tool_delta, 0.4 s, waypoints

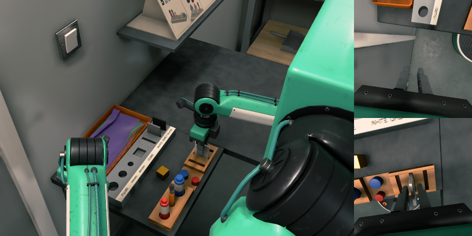R 100 895 796, 1 100 1, 47 -1 88, 21. L -217 773 513, -23 96 13, 84 26 -47, 20. Base. Camera 947, 1 69 72, 100 -2 0

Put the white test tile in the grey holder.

R500500500500500500479 L500501500 B500500500
